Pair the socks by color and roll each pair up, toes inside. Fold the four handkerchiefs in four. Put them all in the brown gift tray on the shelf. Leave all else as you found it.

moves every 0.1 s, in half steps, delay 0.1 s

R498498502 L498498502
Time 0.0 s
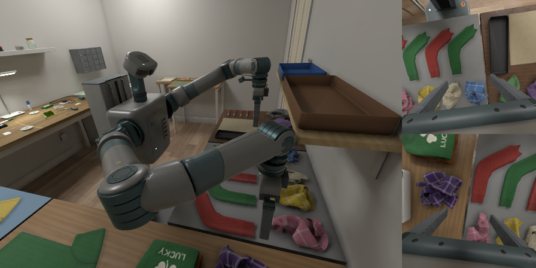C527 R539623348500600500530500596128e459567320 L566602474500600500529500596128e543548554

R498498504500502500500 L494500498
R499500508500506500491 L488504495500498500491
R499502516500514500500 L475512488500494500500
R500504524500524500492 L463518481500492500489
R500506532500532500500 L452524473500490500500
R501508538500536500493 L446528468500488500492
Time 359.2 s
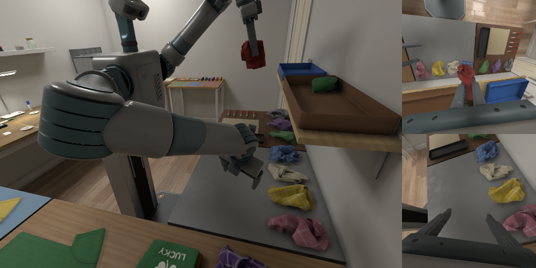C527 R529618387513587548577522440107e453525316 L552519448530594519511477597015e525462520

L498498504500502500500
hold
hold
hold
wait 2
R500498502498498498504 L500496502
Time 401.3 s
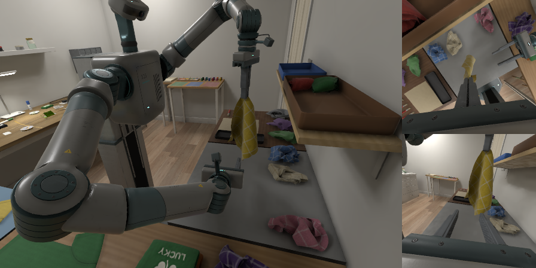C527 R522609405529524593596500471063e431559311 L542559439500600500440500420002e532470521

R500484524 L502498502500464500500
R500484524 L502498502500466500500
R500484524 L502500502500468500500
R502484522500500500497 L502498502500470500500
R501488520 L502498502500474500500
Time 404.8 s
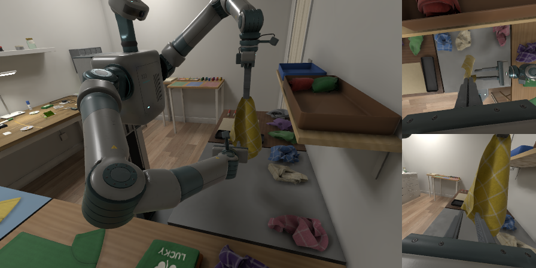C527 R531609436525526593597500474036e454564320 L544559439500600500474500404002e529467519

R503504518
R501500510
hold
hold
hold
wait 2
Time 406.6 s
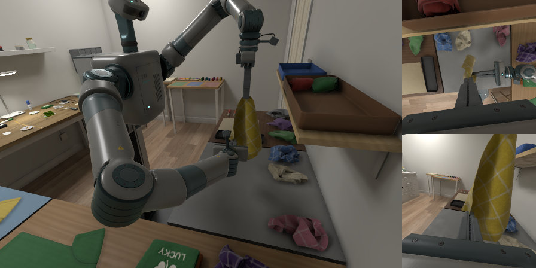C527 R532610438525526593597500474002e456565321 L543559439500600500474500404002e529467520

hold
hold
hold
hold
hold
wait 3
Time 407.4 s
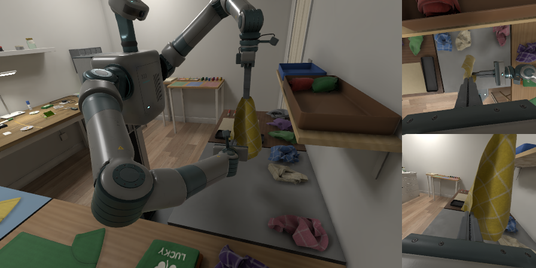C527 R532610438525526593597500474002e456565321 L544559439500600500474500404002e529467520

hold
hold
R498496500498500502500 L496500504500498500500
R496494496494500502500 L494502506500496500500
R489490491488500503500 L493506511498492500500
R485486487484502505500 L489510515496488502500
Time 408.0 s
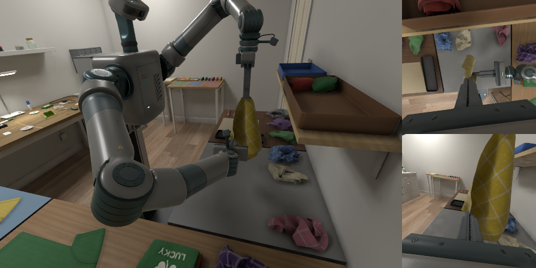C527 R532609437525527593597500474002e456562320 L543560439500600500475500403002e529467520

R479478481478502506500 L485514521492484503500
R476474478473502508500 L484518525492482505500
R474472472469500508500 L482520527490480505500
R474472470469500510500e520354503 L480520526490478505500e506506526
R472472470469502510500e521350513 L480520526490476505500e498496532
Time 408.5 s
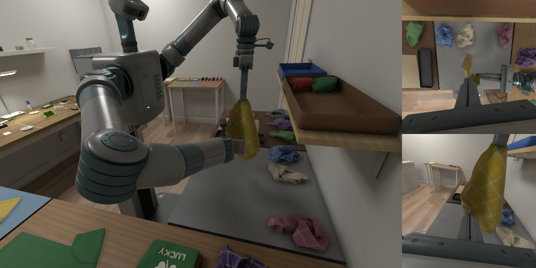C527 R527605432525545586596500473002e458537317 L540564443498600495488494401002e530467527

R472470470467502510500e520346523 L480522526490476505500
R470470470467502510500e518348533 L480522528490476505500
R472470470467500510500 L480522528492478505500
R472472472467500510500 L480522528492478507500
R474476472467500510500 L478524526492478507500
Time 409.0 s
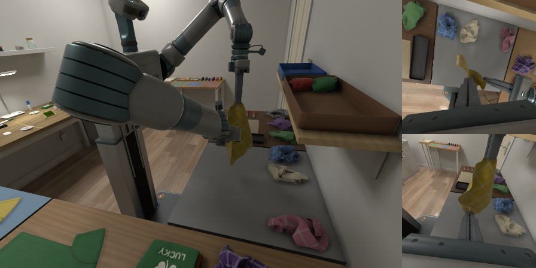C527 R521599425522566572596500471002e461504324 L536569448496599487506487401002e529466534

R472478474467502510500e510382559 L476526524492476507500
R472480476467500510500e504408550 L474528522492476507500
R470482478467500510500e501428542 L471530520493476509500e510518527
R470484478467500510500e503440540 L471530518493478509500e521530535
R472484480469500510500e505444542 L471532518493478509500e527540538
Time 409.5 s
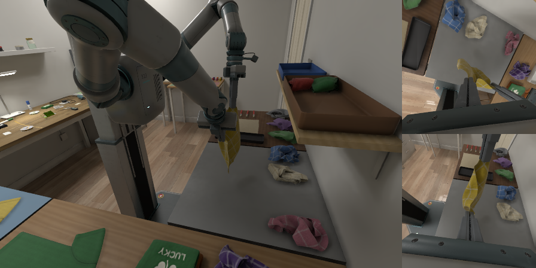C527 R516595419517581556596500471002e461485333 L531575453494598481523483404002e528466539

R474484480469500510500e507444546 L471532518493476509500e527542538
R472484480469500510500e507446548 L471532520493476509500e525544538
R470484480467500510500e509452545 L469532518493476509500e525544538
R470486480469500510500e511464539 L471532518493478509500e525546536
R473486482471500510500e512472533 L471532516493478509500e523548534
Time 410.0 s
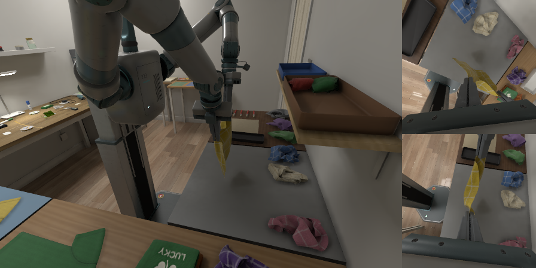C527 R510591414509594532595500470002e462470345 L525583457491596473542479412002e534476549

R475488482474500508500e512480527 L477526516493480509500e518544531
R479490485478500506500e512486523 L479522512494484506500e516536525
R483492489484500505500e511496511 L485514509496488504500e511530519
R490494495488500503500e510504503 L488510505e511528513
R494496496494500502500e508508499 L492504503
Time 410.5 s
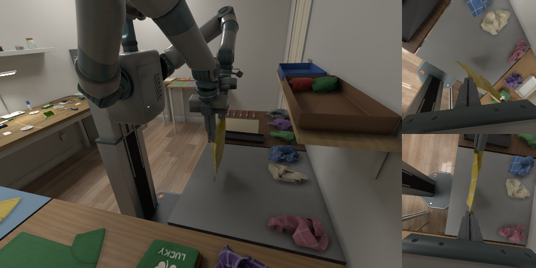C527 R505589411504599515595500470002e463467349 L520588459490594468554478419002e537483555

Re506508498 L494502502500498500500
hold
L498498500
hold
hold
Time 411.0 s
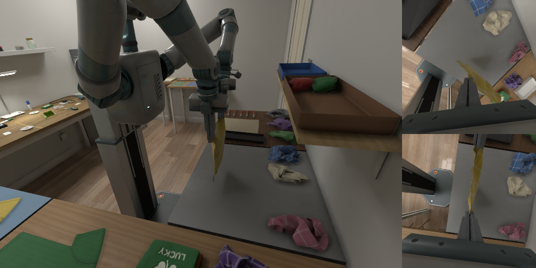C527 R505589410504599513595501470002e463467349 L520589460490594468555478420002e538484555

hold
hold
L498500498
hold
hold
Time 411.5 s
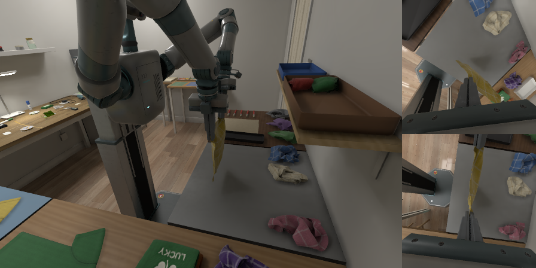C527 R505589410504599513595501470002e463467349 L520589459490594468555478420002e538484555

hold
hold
hold
hold
hold
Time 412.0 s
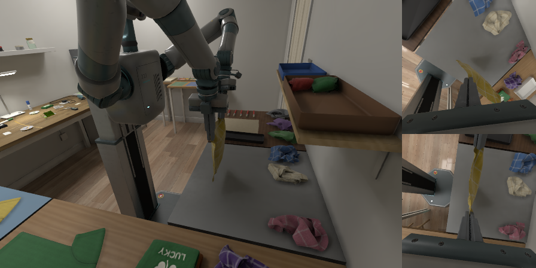C527 R505589410504599513595500470002e463467349 L520589459490594468555478420002e538484555

R500504500e508512493 L500502500
R502510500e511522487 L504508500
R508520497e518540477 L508520497
R514528493e524552470 L514530495
R521536490e530564466 L522538492
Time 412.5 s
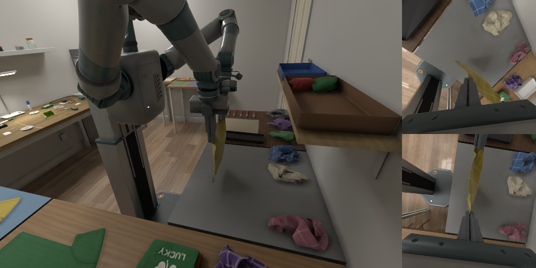C527 R506591410503599513595501470002e465470347 L521591459490594468555478420002e538485554

R527540488498500498500e532568468 L529540492500500500500
R535538487e530572470 L537538489500502500500
R539534485e528572472 L539534489502502498500
R543530487e526570476 L543530487
R543530485498500500500e526570476 L543530485504500498500
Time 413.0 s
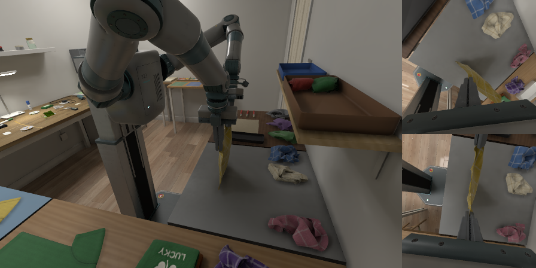C527 R513600407504599512596500470002e471485340 L529600457490594468555479419002e542492551

R543532485e525572478 L543532485504502498500
R543534485e523574480 L543534487
R541536487e523572484 L541536489502502498500e519550489
R537538489e524560492 L537538489502500498500e522562494
R537540489 L535540489502500498500e521560490
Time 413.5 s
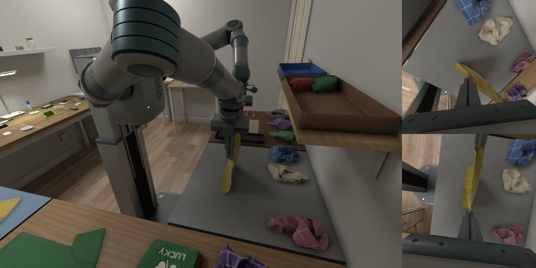C527 R524608404503599512596500470002e477502335 L539608453490595471553481418002e547501546

R535540489498500500500 L537540489502502498500
R537540489 L537542489502502498500
R537540489 L537540487
R537542487 L535542487502500496500
R535542487 L535540489
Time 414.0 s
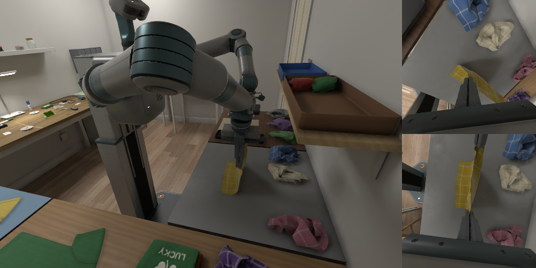C527 R533618401502599511596501471002e482510337 L548618450491596473552481417002e551510543

R535542489498500498500 L535540489502502498500
R535540489 L535540489502502498500
R533536492 L533538490502502498500
R529532492 L529532492502500498500
R520524495 L522522494502500498500
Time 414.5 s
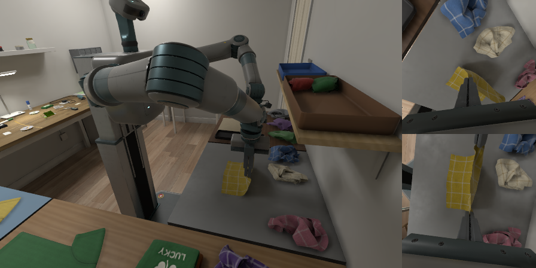C527 R541627398503599510596500471002e487517339 L556627448492596475551482416002e553518538

R512514495 L512514495
R506506498 L504506498
L502502500
hold
hold
hold
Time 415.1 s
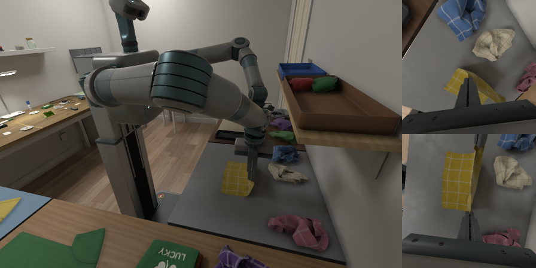C527 R543629398503599510596500471002e488519340 L558629447492597475551482416002e553520537

R494500502 L494500502
R488502505 L488502503
R480506507 L478504508502500500500
R474510508e495514492 L471508510
R469514510500498500500e493526488 L461512515504500500500e502508500
R465516513e493528488 L455516515e502520506
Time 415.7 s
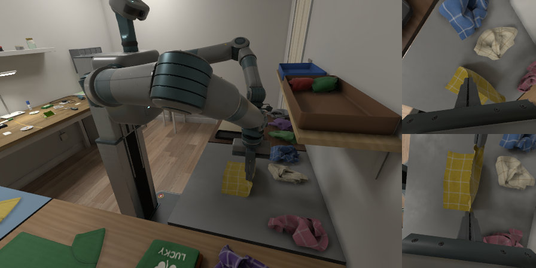C527 R540630399503599510596500471002e487519339 L555630448492597476551483415002e553519536

R463518513500498500500 L453518515504500498500e502520506
R463520513 L455520515504500498500e502518500
R463524513498498500500 L457524517506500500500e504526498
R465526513 L457526515506500500500e504538500
R467530512498498500500 L459530515508498499500e504540496
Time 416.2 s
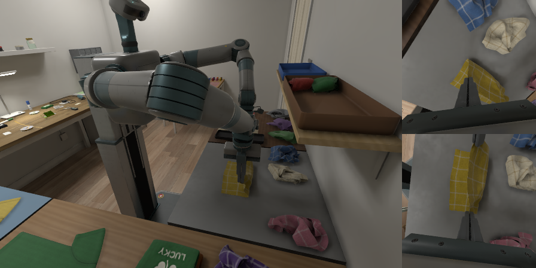C527 R533635401503599510596500472002e486523337 L546635452494597479550485415002e553522537

R467532512e500540498 L461532515508498497500e505532488
R467534512498498500500e495550490 L463534513508498497500e505522482
R469534510e499548492 L467534512508498497500e502524478
R471538510500496500500 L467540510508498497500e503542482
R477538510 L473540510508500497500e504552494
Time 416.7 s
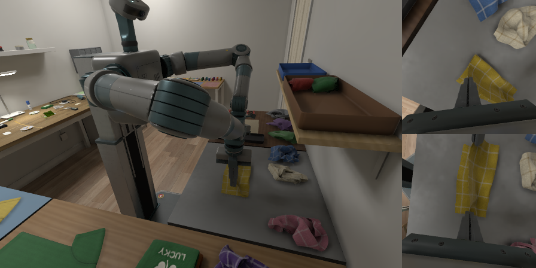C527 R525643404503600508596499473002e485532336 L537643455495599485551489415002e554530534

R480536507 L477540510506500498500
R484532507500498500500 L484534507506500498500
R486528505 L486528507
R492518505 L490518505
L494508504502500500500
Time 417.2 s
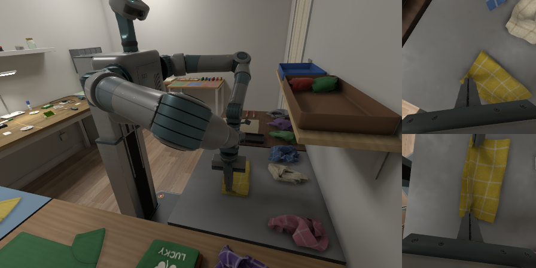C527 R521651405502600509597500475002e486538337 L533651456497599489551492414002e554538532

hold
hold
L500498500
hold
R498500500500500500510 L498498500500500500510
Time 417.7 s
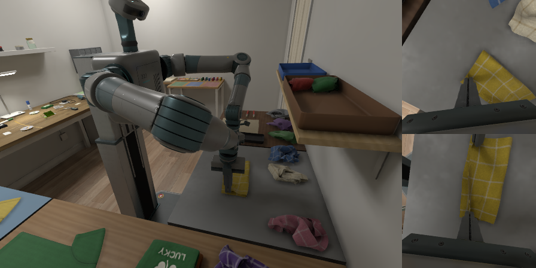C527 R521651405502600508597500475002e486538337 L533652456497599490551493414002e554538532

R496500502500500500506 L496498502500500500506
R494500502500500500515 L496498506500500500515
R488502503 L495498510
R484500505500500500528 L493498513500500498515e499514520
R482500505 L491498515
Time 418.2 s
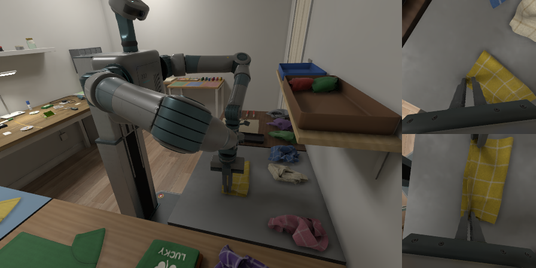C527 R520652405502600509597500475030e486538336 L532652458497599490551493414030e554539533

R484496505500500500507 L489496515500500500507
R486490503 L491490513
R488480503 L493480509
R492468503 L494468506
R494458502500498500503 L496460504500500500503
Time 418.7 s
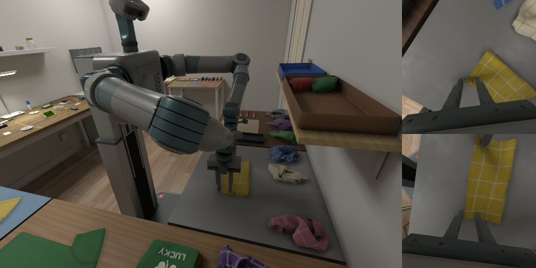C527 R517649406502600508597500475037e485537335 L531649460497599490551493414037e554538537

R496458502498492500500 L503458508500506498500
R498464500498484498500e504466506 L509460511500512498500
R502476498498474498500e507472508 L517466519500520498500
R506486496498464498500 L526470522500524498500
R506492496496460500500 L530474526500528498500e496466528
